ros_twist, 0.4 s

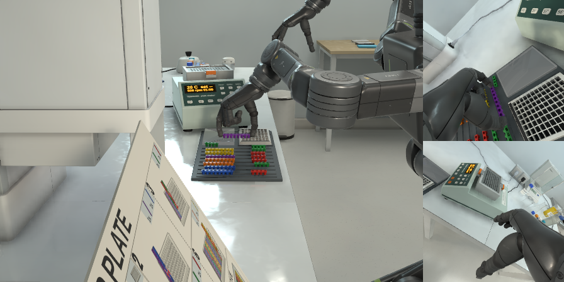R 344 -343 1060, 0 0 -100, 100 0 0, 96, tips 15 -12 123, 21 106 124, 4 106 125, -13 107 122, -28 104 102. L 532 60 899, 0 0 -100, -100 1 0, 46, tips 15 -5 124, 15 -88 125, 6 -44 68, -10 -41 61, -21 -40 56. Base. Camera 538 1297 1280, 5 -95 -31, -100 -4 -1

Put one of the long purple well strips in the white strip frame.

right_twist: {linear: {x: -0.001, y: -0.001, z: 0.000}, angular: {x: 0.00, y: 0.00, z: 0.00}}
right_gripper: {position: 0.096}
right_thumb: {thumb_x: 0.000, thumb_y: 0.000, thumb_z: 0.000}
right_index: {index_x: 0.000, index_y: 0.000, index_z: 0.000}
right_middle: {middle_x: 0.000, middle_y: 0.000, middle_z: 0.000}
right_ring: {ring_x: 0.000, ring_y: 0.000, ring_z: 0.000}
right_little: {little_x: 0.000, little_y: 0.000, little_z: 0.000}
left_twist: {linear: {x: -0.097, y: -0.047, z: -0.015}, angular: {x: 0.00, y: 0.00, z: 0.00}}
left_gripper: {position: 0.031}
left_thumb: {thumb_x: 0.000, thumb_y: 0.000, thumb_z: 0.000}
left_index: {index_x: 0.000, index_y: 0.000, index_z: 0.000}
left_middle: {middle_x: 0.000, middle_y: 0.000, middle_z: 0.000}
left_ring: {ring_x: 0.000, ring_y: 0.000, ring_z: 0.000}
left_little: {little_x: 0.000, little_y: 0.000, little_z: 0.000}
cmd_vel: {linear: {x: 0.000, y: 0.000}, angular: {z: 0.000}}
